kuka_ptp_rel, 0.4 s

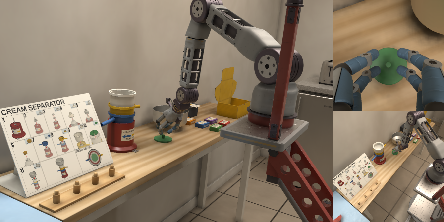R joints 21 61 114 1 -32 90, 729 -224 57, 55 -22 -81, -38 -93 0, 31, tips 18 -24 146, 18 23 147, -18 23 147, -18 -23 147. Torso joints 582. Base. Camera -212 1382 624, 49 -84 -25, -85 -52 8

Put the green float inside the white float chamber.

PTP_REL {A1 -0.13, A2 2.57, A3 -2.85, A4 0.17, A5 0.30, A6 -0.04}
GRIP(25.0)
SET_thumb({thumb_x 0.0, thumb_y 0.2, thumb_z 0.0})
SET_index({index_x 0.0, index_y -1.6, index_z -1.3})
SET_middle({middle_x 0.0, middle_y -1.7, middle_z -1.3})
SET_ring({ring_x 0.0, ring_y 1.6, ring_z -1.3})
